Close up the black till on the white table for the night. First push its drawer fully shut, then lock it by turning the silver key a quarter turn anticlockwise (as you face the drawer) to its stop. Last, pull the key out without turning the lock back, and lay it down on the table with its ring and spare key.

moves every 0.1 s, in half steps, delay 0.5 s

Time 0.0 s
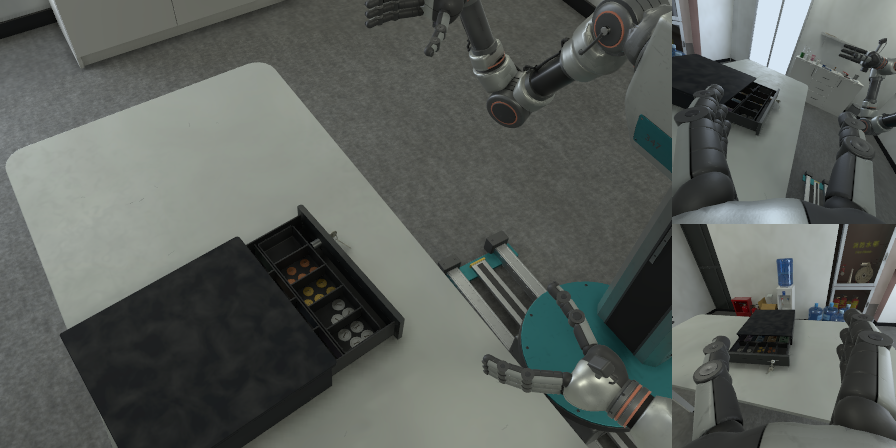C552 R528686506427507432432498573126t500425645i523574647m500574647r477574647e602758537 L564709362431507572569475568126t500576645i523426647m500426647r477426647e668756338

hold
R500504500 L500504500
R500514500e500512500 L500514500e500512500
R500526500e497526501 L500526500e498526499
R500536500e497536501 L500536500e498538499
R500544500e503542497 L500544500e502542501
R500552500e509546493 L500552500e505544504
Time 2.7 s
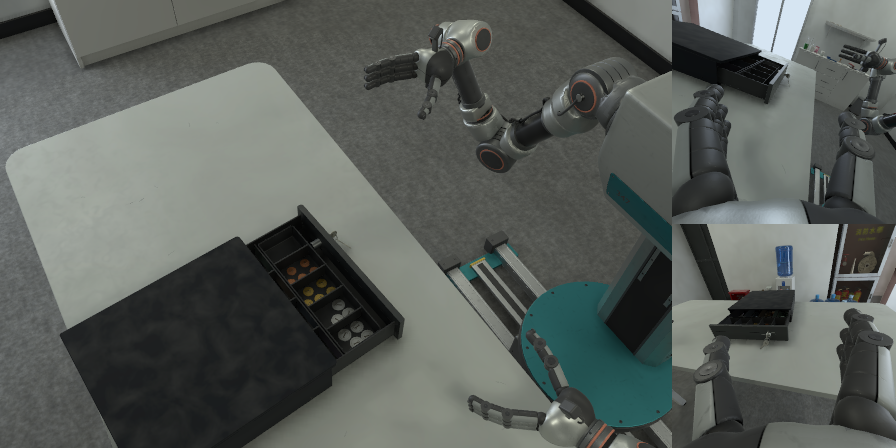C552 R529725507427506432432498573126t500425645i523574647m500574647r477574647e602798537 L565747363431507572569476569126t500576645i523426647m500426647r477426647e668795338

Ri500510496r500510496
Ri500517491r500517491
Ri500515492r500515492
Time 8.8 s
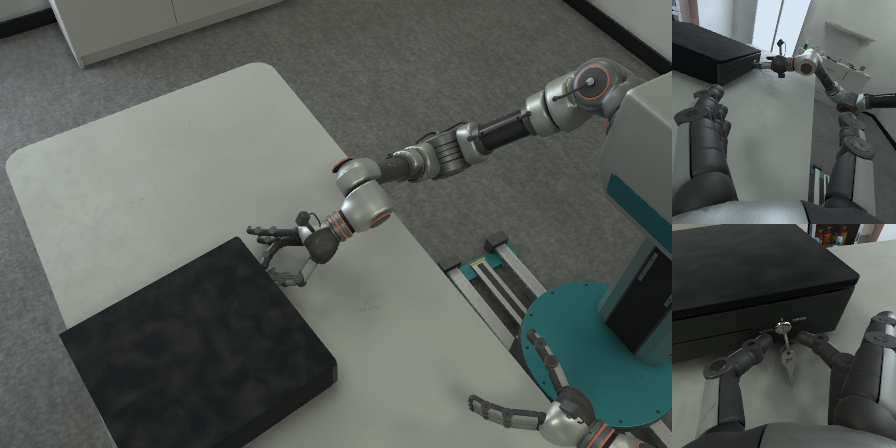C552 R465770427417538460456500590026t500479643i523598634m500523646r477598634e560778512 L565747363431507572569476568126t500576645i523426647m500426647r477426647e668795338

R498508493t500494502
R498508493i500504496r500504497
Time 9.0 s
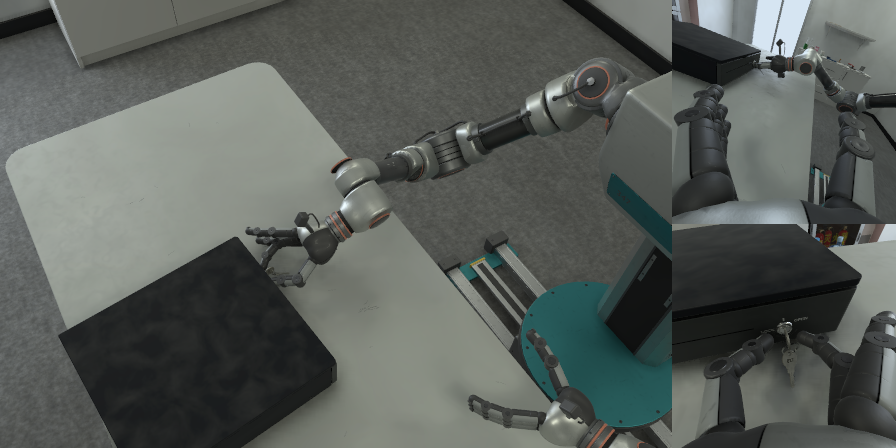C552 R464770427417538459456500590026t500479643i523598634m500523646r477598634e560778512 L565747363431507572569476569126t500576645i523426647m500426647r477426647e668795338

hold
hold
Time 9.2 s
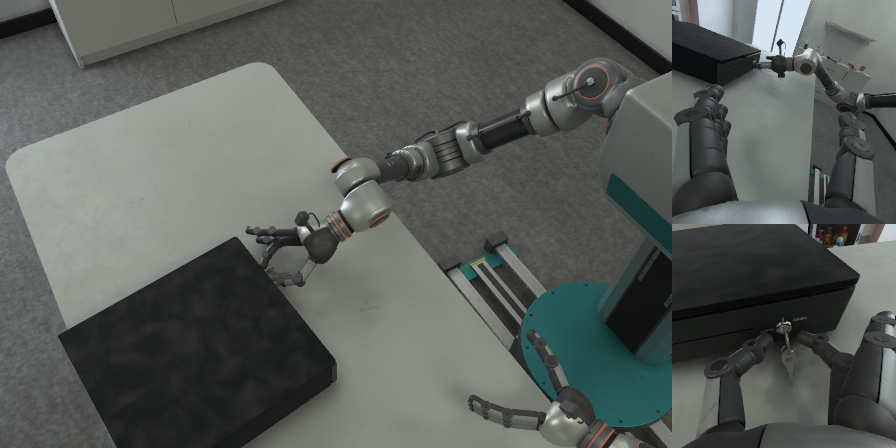C552 R465769428416537460457500590028t500477645i523597634m500523646r477597634e560778513 L565747363431507572569476569126t500576645i523426647m500426647r477426647e668795338

R492506493t500504499i500505495m500498500r500504496
Rt500508499m500496500
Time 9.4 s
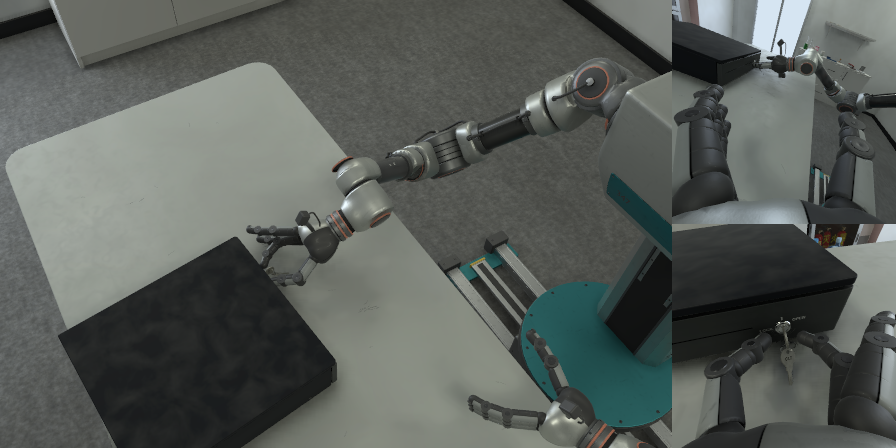C552 R465769428416537460457500590031t500474646i523597634m500523646r477597634e561778513 L565747363431507572569476569126t500576645i523426647m500426647r477426647e668795338

R492506493m500496500
Rt500507499m500496500
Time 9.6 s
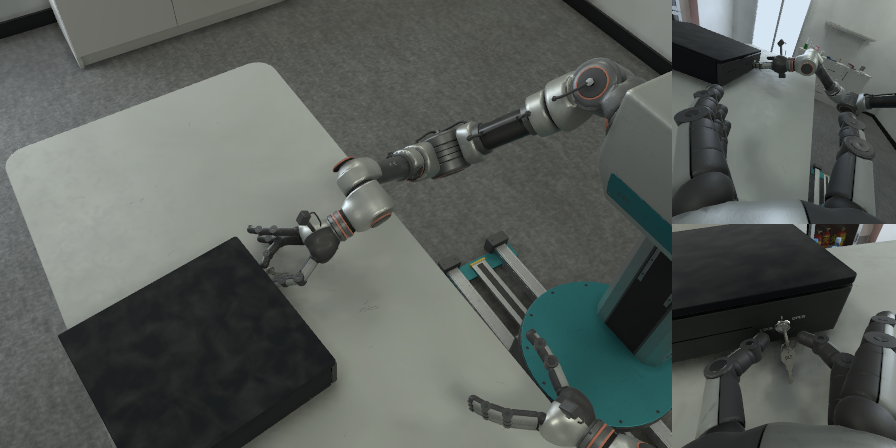C552 R465769428416537460457500590032t500473646i523597634m500523646r477599632e561779513 L565747363431507572569476569126t500576645i523426647m500426647r477426647e668795338

Rt500506499m500496500
Rt500506499m500496500
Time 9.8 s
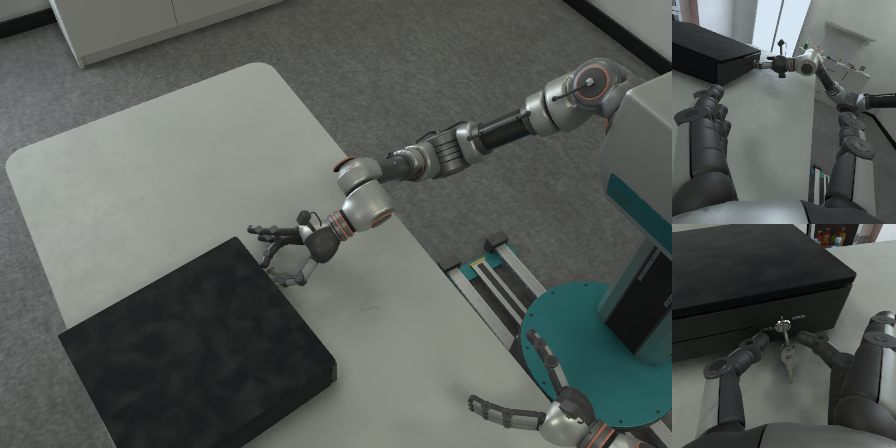C552 R465769428416537460457500590031t500473646i523597634m500522646r477600632e561779513 L565747363431507572569476569126t500576645i523426647m500426647r477426647e668795338

Rt500505500m500496500
Rt500505500m500496500
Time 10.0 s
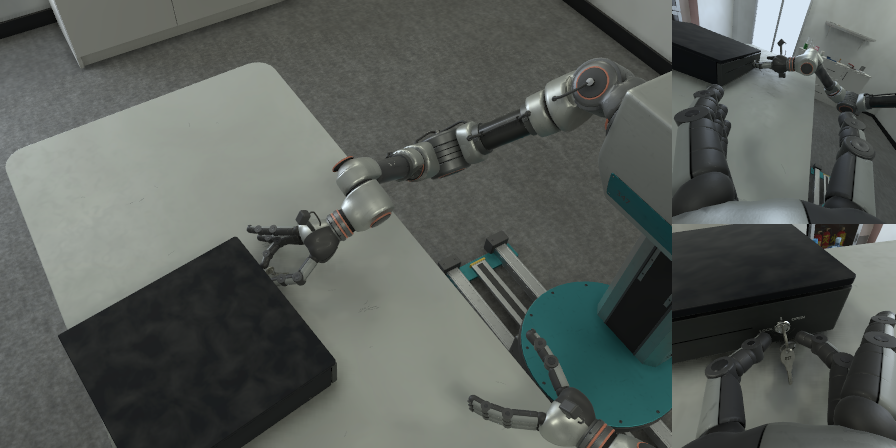C552 R465769428416537460457500590024t500478646i523597634m500520646r477599632e560779513 L565747363431507572569476569126t500576645i523426647m500426647r477426647e668795338

Rt500504500m500496500
Rt500505500m500496500
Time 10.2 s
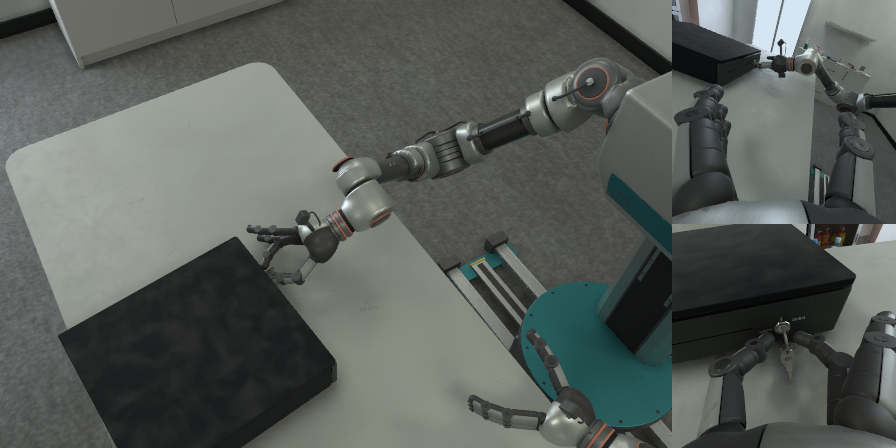C552 R465769428416537460457500590017t500482645i523597634m500517646r477599633e561779513 L565747363431507572569476569126t500576645i523426647m500426647r477426647e668795338

Rt500505500m500495500
Rt500505500m500495500
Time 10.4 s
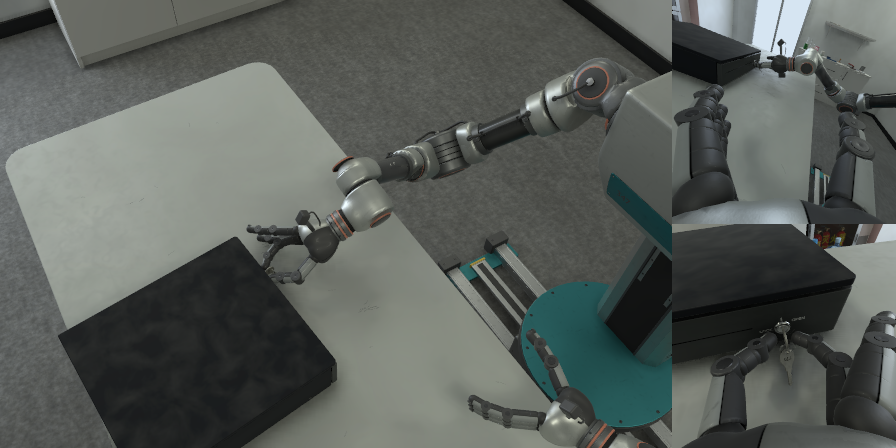C552 R465769428416537460457500590012t500485645i523597634m500515646r477599633e561779513 L565747363431507572569476569126t500576645i523426647m500426647r477426647e668795338

Rt500505500m500495500
Rt500503499m500495498
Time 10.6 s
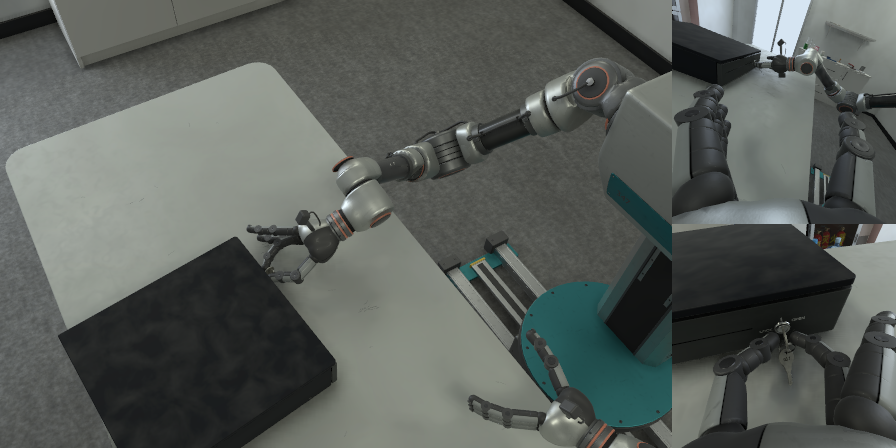C552 R465769428416537460457500590008t500487645i523597634m500513646r477599633e561779513 L565747363431507572569476569126t500576645i523426647m500426647r477426647e668795338

Rt500508496i500502498m500486493r500501499
Rt500512493i500498501m500480489r500497502
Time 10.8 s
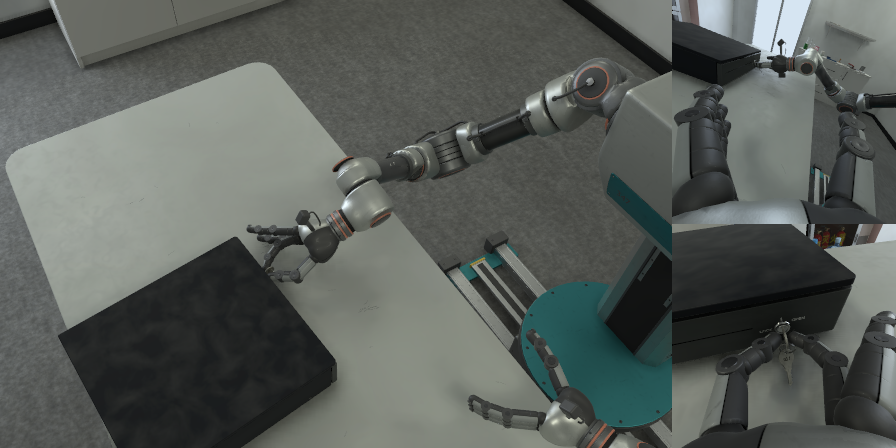C552 R465769428416537460457500590003t500489645i523597634m500511646r477599633e561779513 L565747363431507572569476569126t500576645i523426647m500426647r477426647e668795338

Ri500496503r500495504
Rt500514493i500496503m500478488r500495504
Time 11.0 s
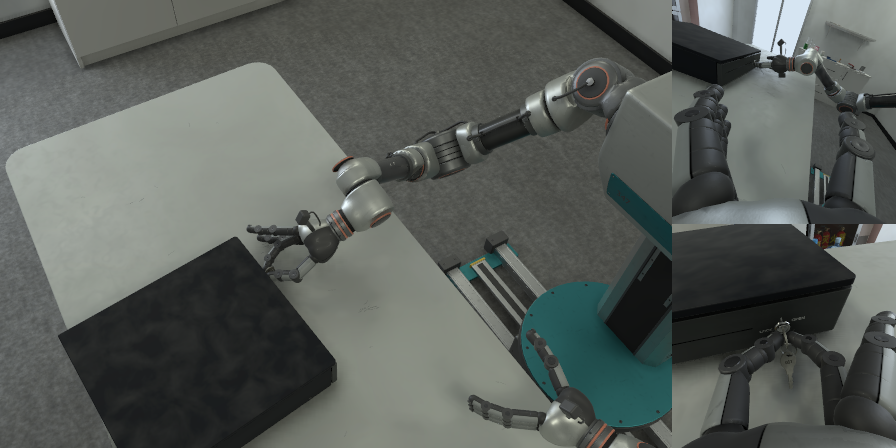C552 R465769428416537460457500590000t500492645i523597634m500509647r477599633e561779513 L565747363431507572569476569126t500576645i523426647m500426647r477426647e668795338

Rt500516492i500498502m500475486r500497502
R494508492t500518490i500499501m500472483r500498501
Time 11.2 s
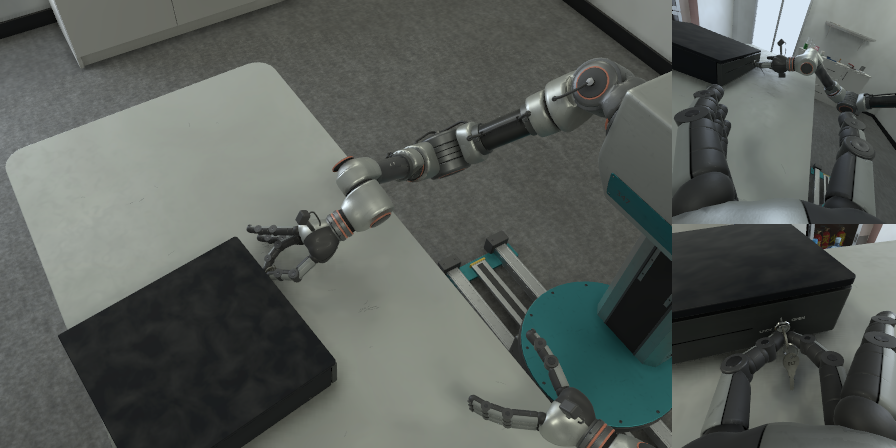C552 R465769428416537460457500590000t500492645i523597634m500508646r477598633e561779513 L565747363431507572569476569126t500576645i523426647m500426647r477426647e668795338

R491508490503500499500t500520489m500469480r500498501
R489506490506500500500t500520488m500467479r500497502
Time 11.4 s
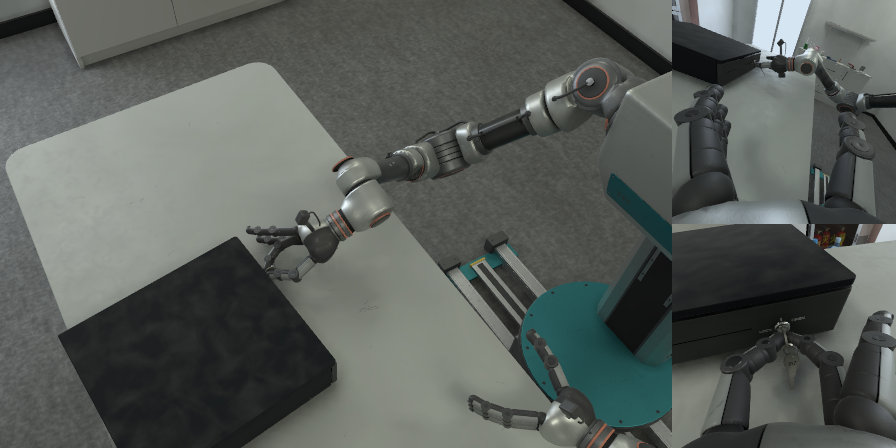C552 R465769428416537460457500590000t500493644i523591638m500507646r477592638e560779512 L565747363431507572569476569126t500576645i523426647m500426647r477426647e668795338

R489506488511498504500r500495503e487482508
R491506488518494509500e477466524
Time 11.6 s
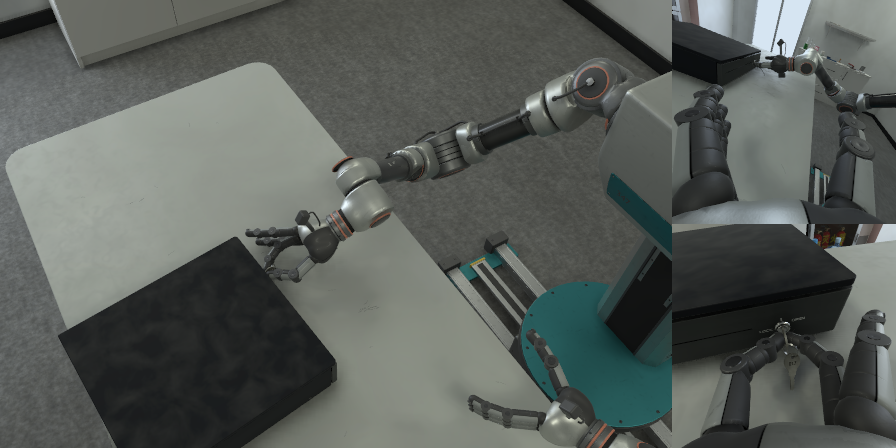C552 R465769428416537460457500590000t500493644i523590640m500507646r477591639e560779512 L565747363431507572569476569126t500576645i523426647m500426647r477426647e668795338

R491506488526492511500e467446533
R491506488532492511500e460430535
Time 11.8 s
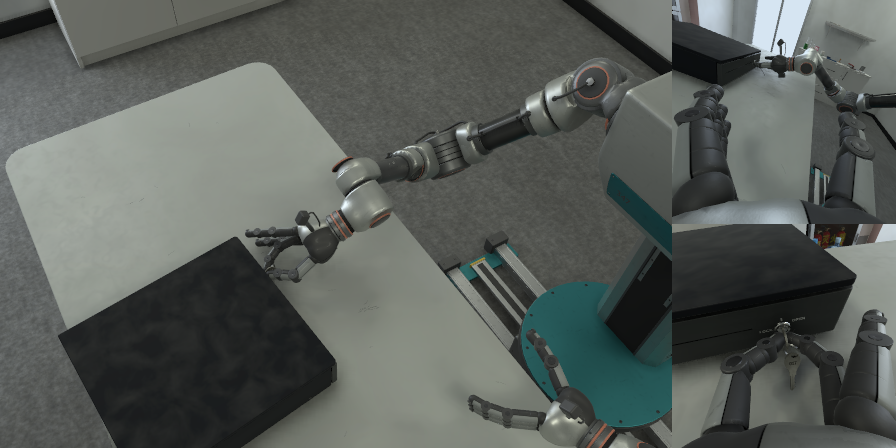C552 R464769428416538461457499590000t500494644i523589640m500507646r477589640e560778512 L565747363431507572569476569126t500576645i523426647m500426647r477426647e668795338

R491506490534490512500t500519489r500498501e460426530
R491506490536488513500e464428523
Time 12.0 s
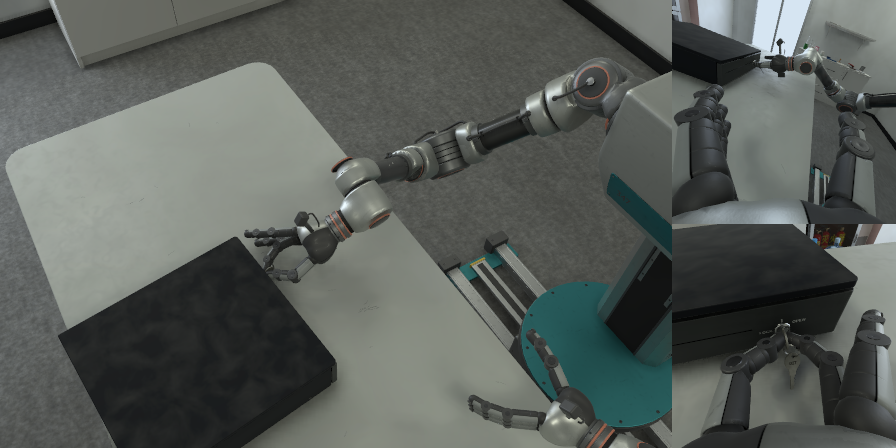C552 R464769427416537462456494590000t500494643i523589640m500507646r477586642e559777513 L565747363431507572569476569126t500576645i523426647m500426647r477426647e668795338

R491506488536488513500e469432515
R491506488536490513500r500498501e474436508
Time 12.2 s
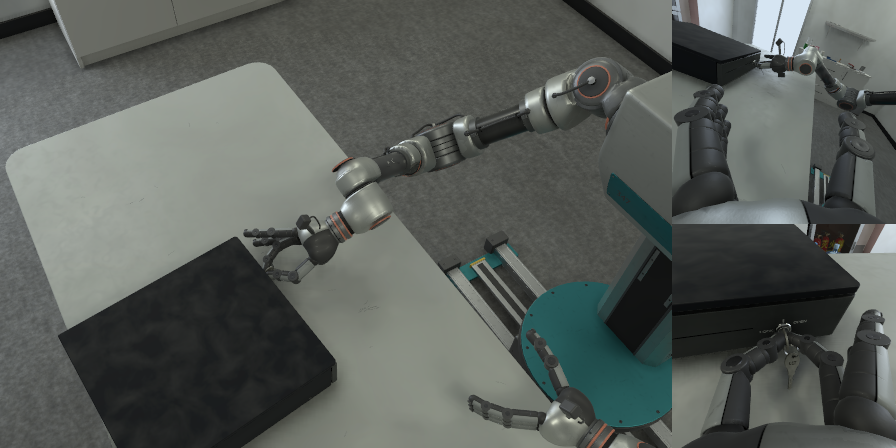C552 R464769427415537463455485588000t500495643i523589640m500507646r477585642e556771517 L565747363431507572569476569126t500576645i523426647m500426647r477426647e668795338

R491508488536490513500e478444503
R493506491535490510500e481450500
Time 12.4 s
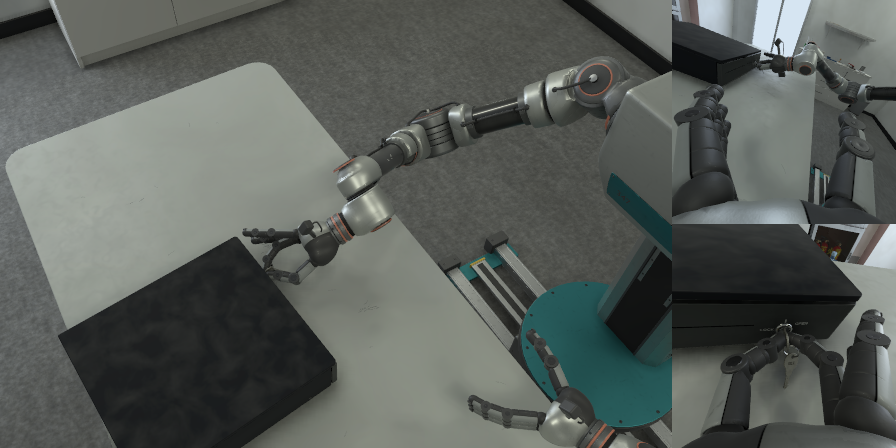C552 R464769427414537465453472584000t500495643i523589640m500507646r477584642e552763520 L565747363431507572569476569126t500576645i523426647m500426647r477426647e668795338

R493506489535488510500e482454496
R493508489536488511500e486462493
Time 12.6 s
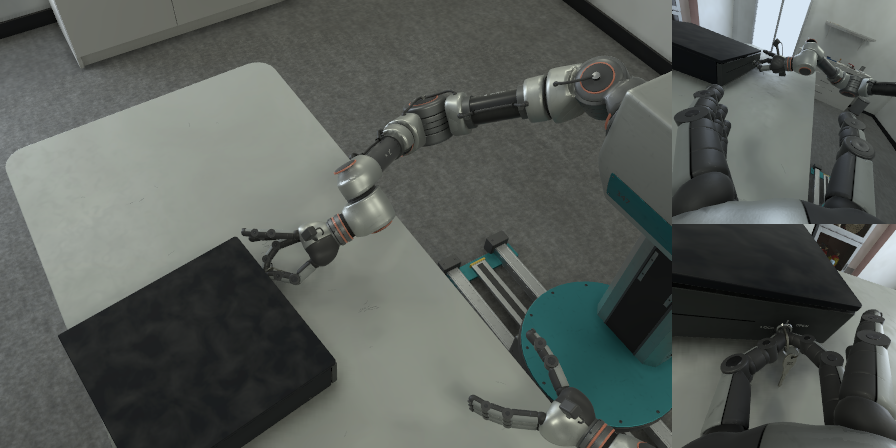C552 R464769428414537466452459578000t500495643i523589640m500507646r477583643e548756522 L565747363431507572569476569126t500576645i523426647m500426647r477426647e668795338

R493508489537490509500e487466489
R493508489537490509500e489468490
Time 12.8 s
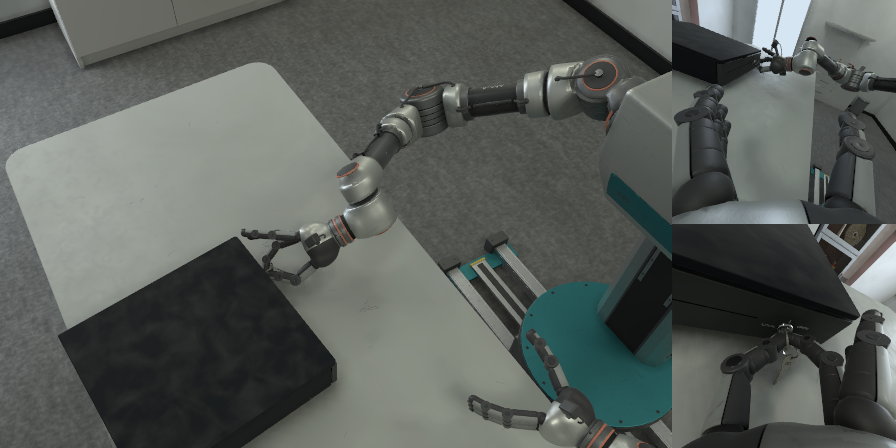C552 R464769428413537468452447570000t500495643i523589640m500507646r477582643e546750523 L565747363431507572569476569126t500576645i523426647m500426647r477426647e668795338

R494508487537488509500e491472490
R494508487537488509500e491476488
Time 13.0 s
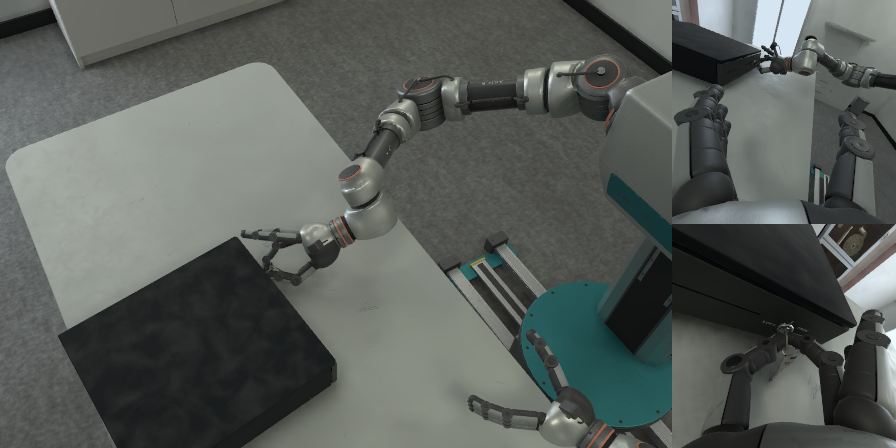C552 R464769428412537470452436561000t500494643i523589640m500507646r477582644e544745523 L565747363431507572569476569126t500576645i523426647m500426647r477426647e668795338

R494508487537490509500e492480487
R494508487538490507500e493484485
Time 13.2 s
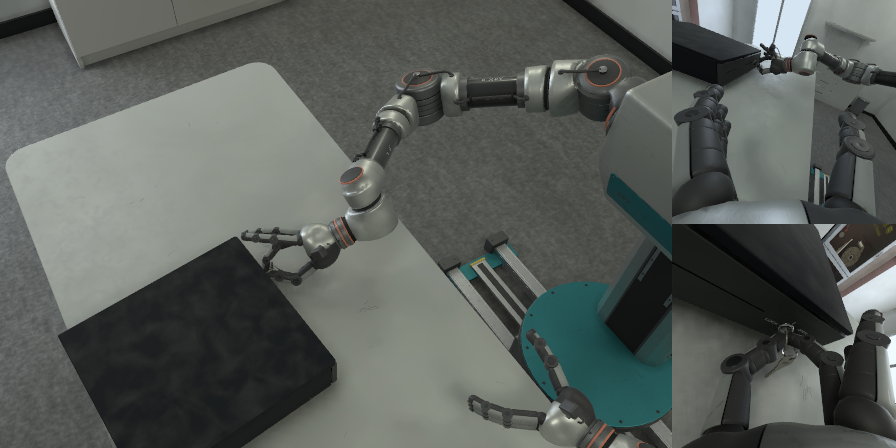C552 R464769428412537472453427550000t500494644i523589640m500507646r477582644e543742522 L565747363431507572569476569126t500576645i523426647m500426647r477426647e668795338

R496508488536490506500e494484487
R496510488536488506500e494482487
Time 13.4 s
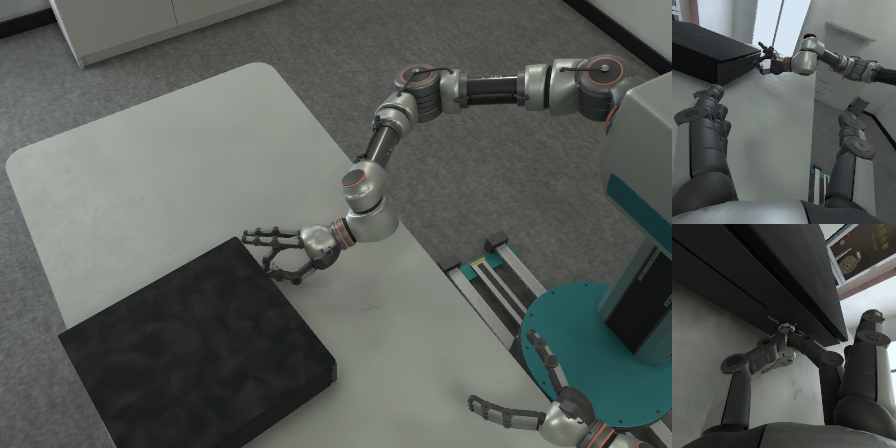C552 R464769428411537474455417534000t500494644i523589640m500507646r477582644e542739522 L565747363431507572569476569126t500576645i523426647m500426647r477426647e668795338

R496510488538488507500
R496510488538488507500
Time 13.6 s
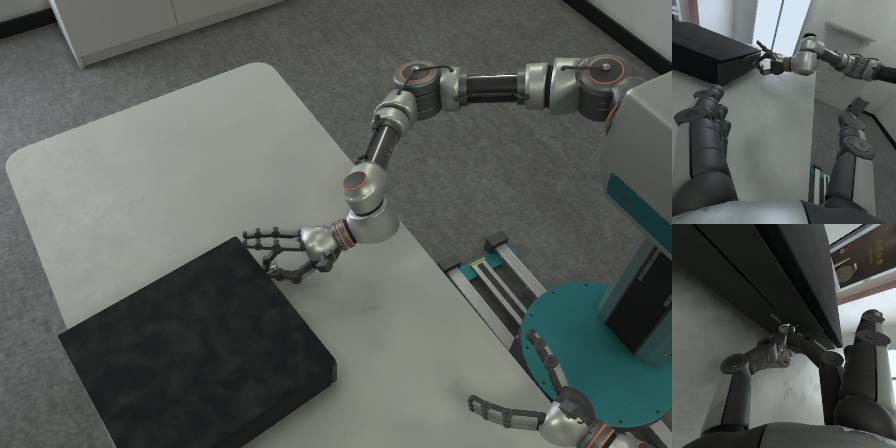C552 R464769428410537475457413525000t500494644i523589640m500507646r477582644e541736521 L565747363431507572569476569126t500576645i523426647m500426647r477426647e668795338

R496510488536486506500
R496512488537484505500
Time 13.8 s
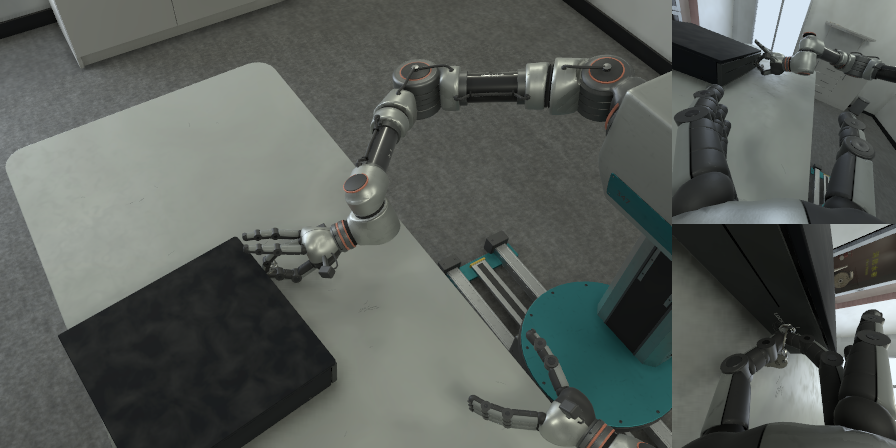C552 R464769428410537478460409508000t500493644i523589640m500507646r477582644e541735519 L565747363431507572569476569126t500576645i523426647m500426647r477426647e668795338

R496512488535486504500
R498512489531488503500
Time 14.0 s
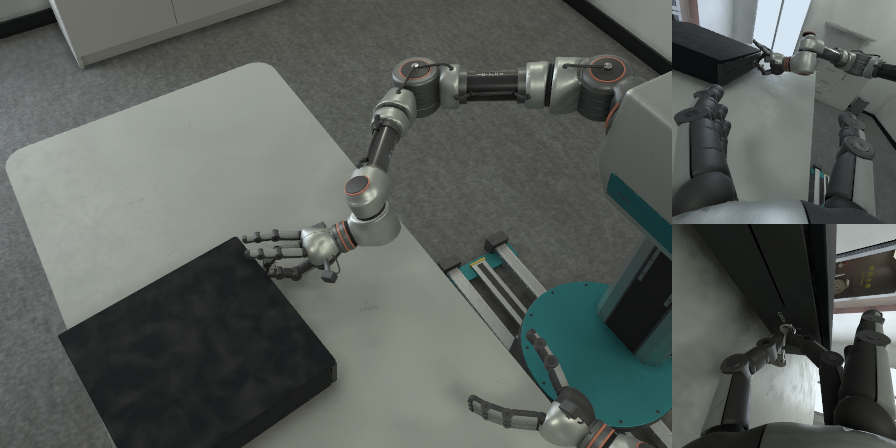C552 R464769428409537479464407494000t500493644i523589640m500507646r477582644e540733519 L565747363431507572569476569126t500576645i523426647m500426647r477426647e668795338

R498514489525488501500
R498514489519490500500
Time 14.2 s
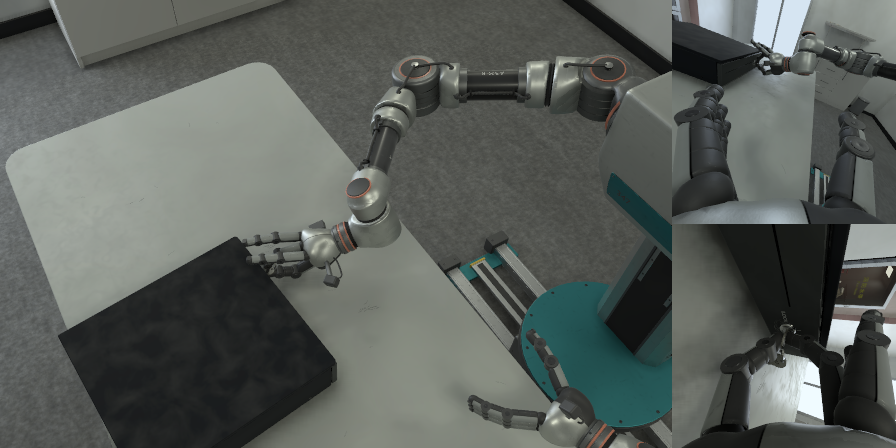C552 R464769428409536479468407480000t500493644i523589640m500507646r477582644e540731518 L565747363431507572569476569126t500576645i523426647m500426647r477426647e668795338

hold
hold
